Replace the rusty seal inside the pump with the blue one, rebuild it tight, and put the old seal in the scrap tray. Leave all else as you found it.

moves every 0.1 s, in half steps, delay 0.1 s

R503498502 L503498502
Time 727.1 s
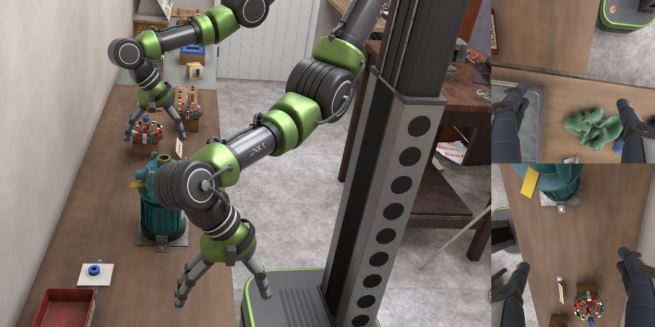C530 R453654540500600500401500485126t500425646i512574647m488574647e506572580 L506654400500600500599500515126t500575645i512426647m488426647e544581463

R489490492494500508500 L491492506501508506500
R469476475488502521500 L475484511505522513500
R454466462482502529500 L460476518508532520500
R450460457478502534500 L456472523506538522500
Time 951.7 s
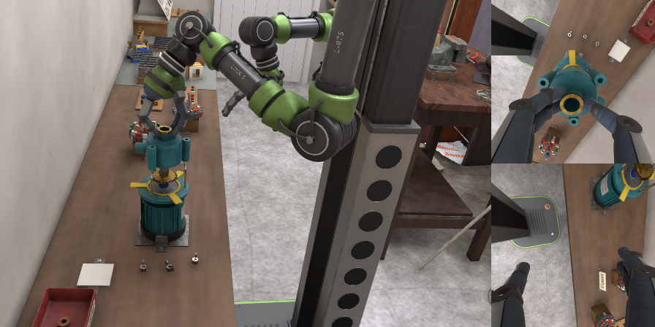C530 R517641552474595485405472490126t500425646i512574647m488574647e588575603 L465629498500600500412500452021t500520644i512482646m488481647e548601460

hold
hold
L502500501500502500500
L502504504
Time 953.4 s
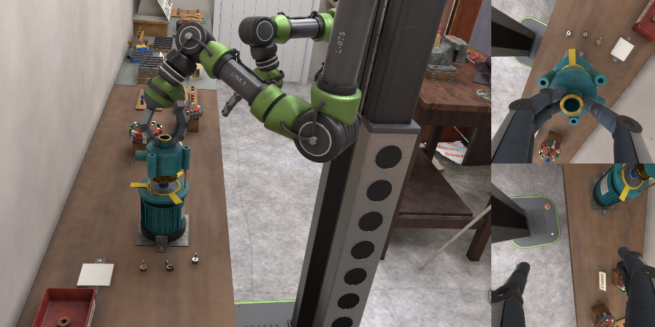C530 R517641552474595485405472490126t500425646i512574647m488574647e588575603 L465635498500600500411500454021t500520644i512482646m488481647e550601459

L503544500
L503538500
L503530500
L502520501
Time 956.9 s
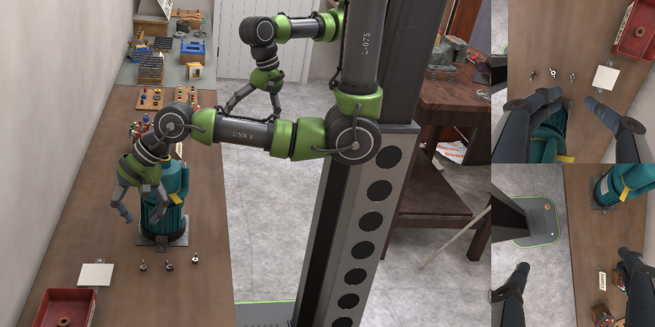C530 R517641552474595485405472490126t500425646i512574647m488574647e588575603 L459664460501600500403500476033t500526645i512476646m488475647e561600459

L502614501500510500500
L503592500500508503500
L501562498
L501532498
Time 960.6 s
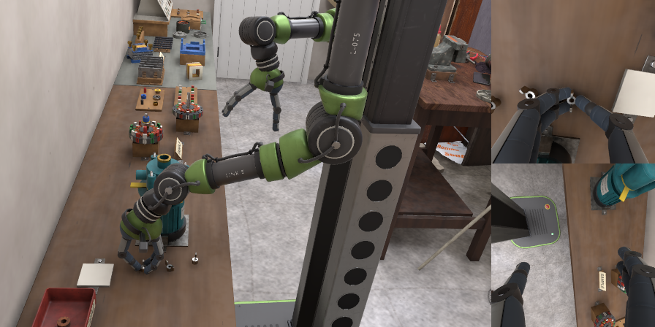C530 R517641552474595485405472490126t500425646i512574647m488574647e588575603 L459697460500600500401500484004t500512645i512490647m488491646e553601460

L500428500500494500500
L502400501500488500500
L503380500500486500500
L501374498500484500500
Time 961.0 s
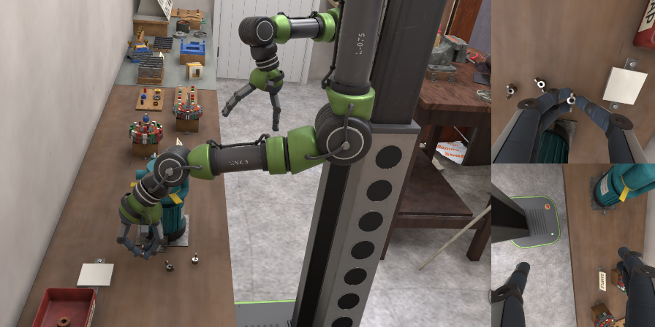C530 R517641552474595485405472490126t500425646i512574647m488574647e588575603 L459683460500600500402500480004t500511645i512490647m488491646e557600459

L500374500500484500500
L500376500500484500500
L500376503500484500500
L500376507500484497500
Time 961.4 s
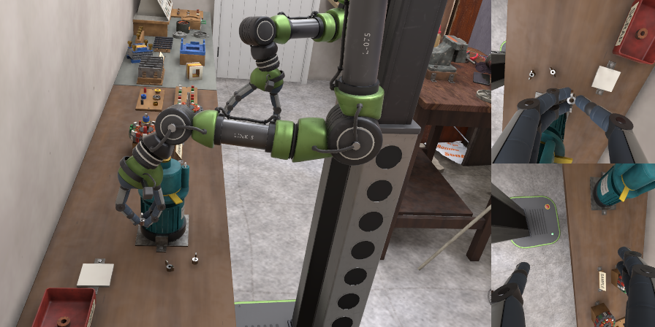C530 R517641552474595485405472490126t500425646i512574647m488574647e588575603 L459660460499600500405499470004t500511645i512490647m488491646e562600459

L497382528500482497500
L497394552501480498500
L496422581500480500500
L497448604500482500500
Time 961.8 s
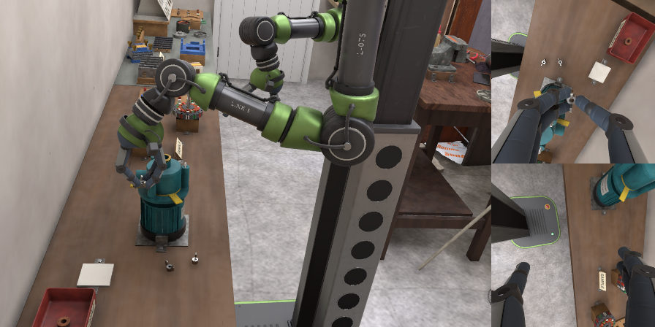C530 R517641552474595485405472490126t500425646i512574647m488574647e588575603 L459639466500600500409500459004t500511645i512490647m488491646e559600458

L497474618500482500500
L496488623501484498500
L497498625501484498500
L496502623501484498500
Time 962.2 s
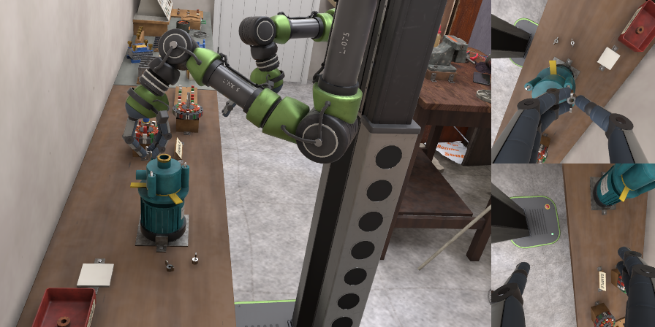C530 R517641552474595485405472490126t500425646i512574647m488574647e588575603 L458634487500600500414500449004t500511645i512490647m488491646e550601459

L498512609500484500500
L498522589500486500500
L499532553
L501534523
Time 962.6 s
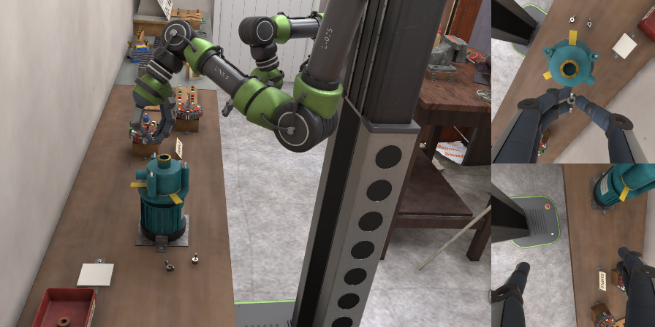C530 R517641552474595485405472490126t500425646i512574647m488574647e588575603 L458636505500600499419499442004t500511645i512490647m488491646e540600466

L500524503
hold
hold
hold
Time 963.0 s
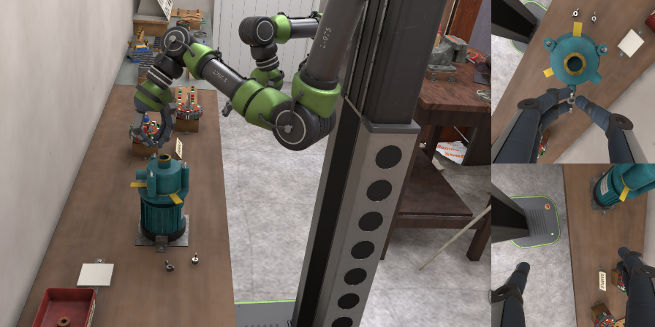C530 R517641552474595485405472490126t500425646i512574647m488574647e588575603 L457641508500600500419500441004t500511645i512490647m488491646e539600467

hold
L503508500
L504516498
L504520498
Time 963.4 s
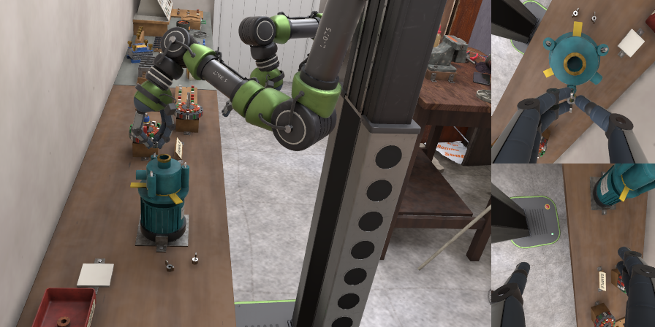C530 R517641552474595485405472490126t500425646i512574647m488574647e588575603 L457642508500600500419500441004t500511645i512490647m488491646e539600467

L501516498
L501512498
L501508498
L501508498
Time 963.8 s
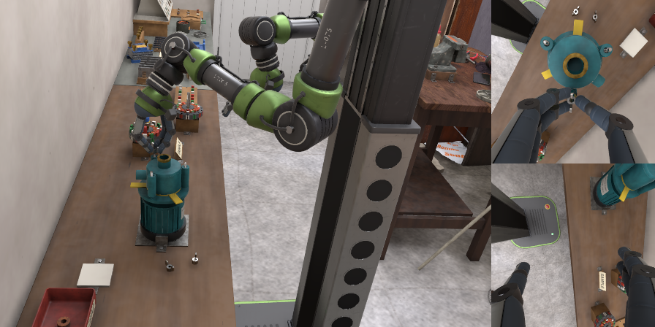C530 R517641552474595485405472490126t500425646i512574647m488574647e588575603 L458645508500600500419500441004t500511645i512490647m488491646e540600467

L500506500
hold
L501502498
hold
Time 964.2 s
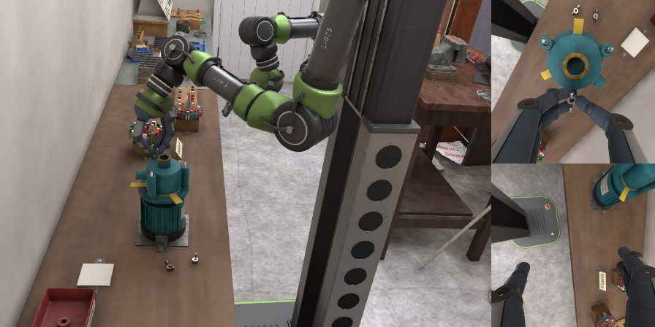C530 R517641552474595485405472490126t500425646i512574647m488574647e588575603 L458646508500600500419500441004t500511645i512490647m488491646e540600467

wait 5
L502504497
L502508497
L502508497
hold
hold
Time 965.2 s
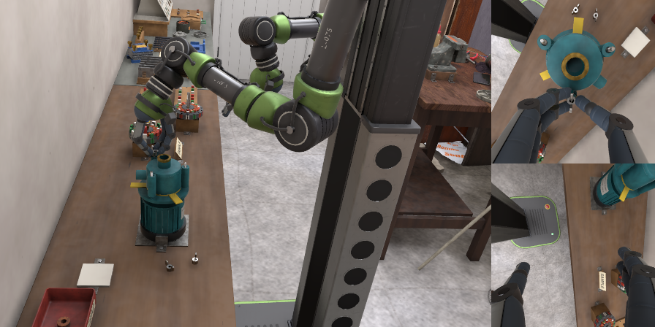C530 R517641552474595485405472490126t500425646i512574647m488574647e588575603 L457647508500600500419500441004t500512645i512490646m488491646e540600467

L504500498
hold
Lt500493497i500506498m500506498
Lt500497499i500502499m500502499
Lt500501500i500499500m500499500
Lt500502500i500498500m500498500
Lt500503500i500496500m500496500
Lt500504500i500495500m500495500
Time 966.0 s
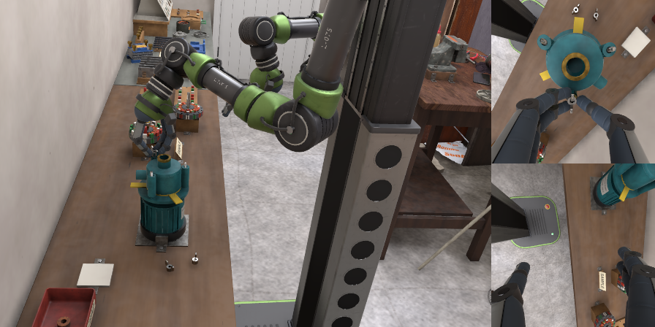C530 R517641552474595485405472490126t500425646i512574647m488574647e588575603 L458647508500600500419500441008t500514645i512489646m488489646e540600467

L501498498t500506500i500493500m500491500
Lt500504500m500494500
hold
hold
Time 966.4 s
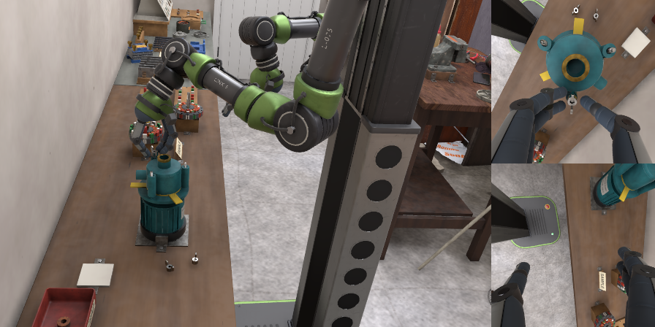C530 R517641552474595485405472490126t500425646i512574647m488574647e588575603 L458647508500600500419500441021t500520645i512482646m488481646e540600466

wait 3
L501494498
L501488498
L501478498
L502470497
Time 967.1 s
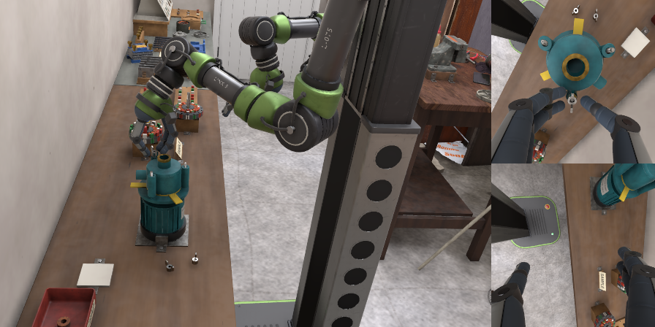C530 R517641552474595485405472490126t500425646i512574647m488574647e588575603 L458646508500600500419500441022t500520645i512481647m488481646e540600467

L506462485500498500500
L512460467500496500500
L524472436500496500500
L533486408500494500500
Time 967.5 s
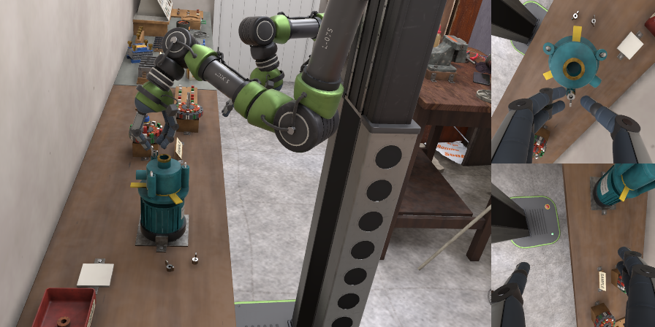C530 R517641552474595485405472490126t500425646i512574647m488574647e588575603 L458640506500600500420500440022t500520645i512481647m488481646e541600466

L541496391500494500500
L541500387500494500500
L541502387500494500500
L542506390500494500500
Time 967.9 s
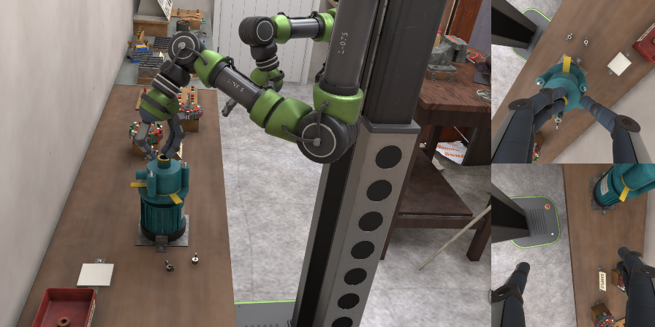C530 R517641552474595485405472490126t500425646i512574647m488574647e588575603 L465638488500600500422500437022t500520645i512481647m488481646e552601458

L540522396500494500500
L537542404497492500500
L529570422497492500500
L521592443497492500500
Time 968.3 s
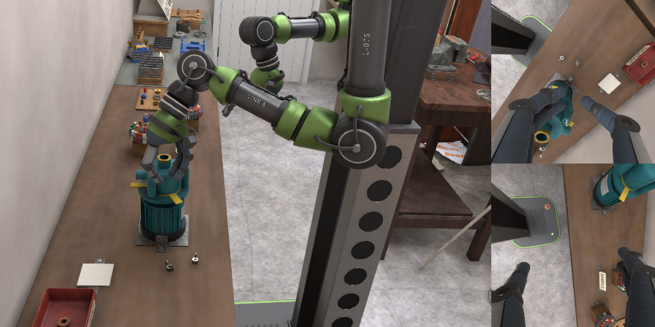C530 R517641552474595485405472490126t500425646i512574647m488574647e588575603 L472642469500600501425501434022t500520645i512481647m488481646e566599454

L512608469500492500500
L505614486500494500500
L502616497500494500500
L500616500499494502500
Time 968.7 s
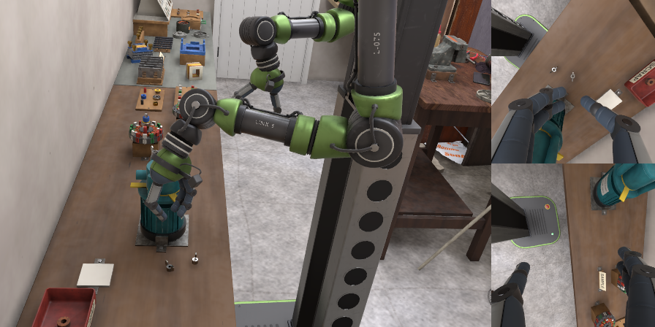C530 R517641552474595485405472490126t500425646i512574647m488574647e588575603 L475660461500600500428501431022t500520645i512481647m488481646e571598455

L500614500499494502500
L500608500
L501586498500496500500
L500558500
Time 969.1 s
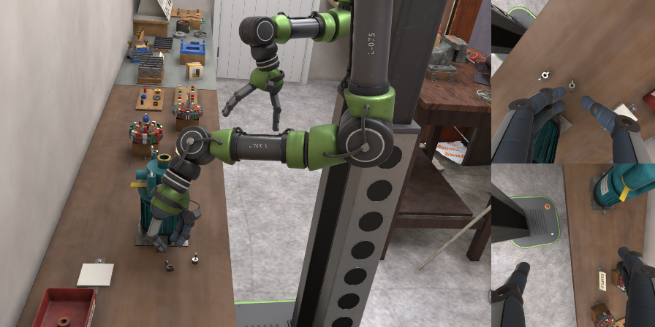C530 R517641552474595485405472490126t500425646i512574647m488574647e588575603 L475681461500600500430500428022t500520645i512481647m488481646e567599456

L500530500
hold
hold
hold
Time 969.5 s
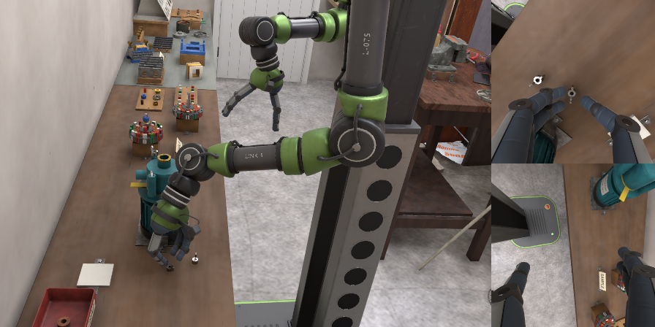C530 R517641552474595485405472490126t500425646i512574647m488574647e588575603 L475689461500600500431500427022t500520645i512481647m488481646e564600456

hold
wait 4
L498520503502506501500
L497538505502510501500
L498544503
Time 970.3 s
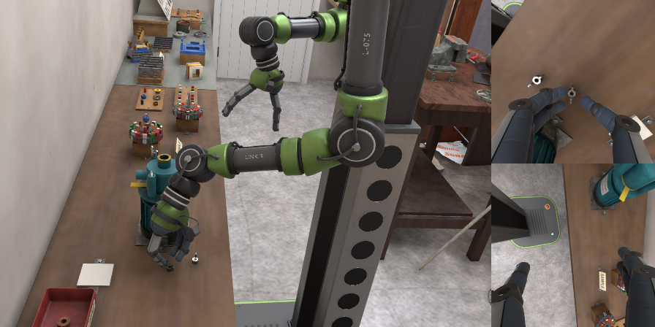C530 R517641552474595485405472490126t500425646i512574647m488574647e588575603 L474691461500600500430500429022t500520645i512481647m488481646e564600456

L499534502
L500518500
hold
hold
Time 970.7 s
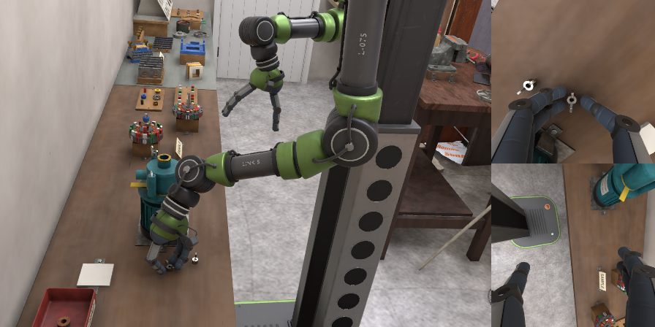C530 R517641552474595485405472490126t500425646i512574647m488574647e588575603 L474697462500600500428500430021t500520645i512481647m488481646e561600457

Lt500501500
hold
Lt500496500i500504500m500504500
Li500505500m500505500
Lt500496500i500505500
Lt500496500i500505500m500505500
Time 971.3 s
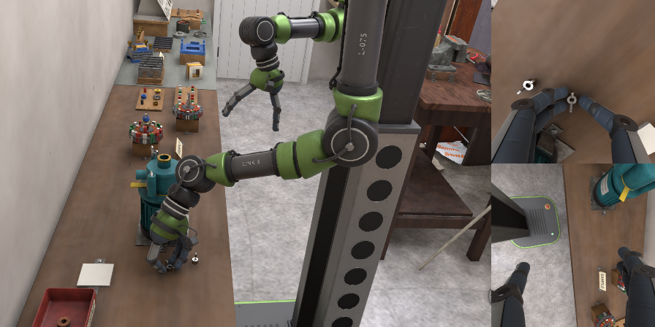C530 R517641552474595485405472490126t500425646i512574647m488574647e588575603 L474697462500600501428500430015t500517645i512485647m488485647e561600457

Lt500496500i500505500m500505500
Lt500496500i500505500m500505500
Lt500496500i500505500m500505500
Lt500501500i500500499m500505500
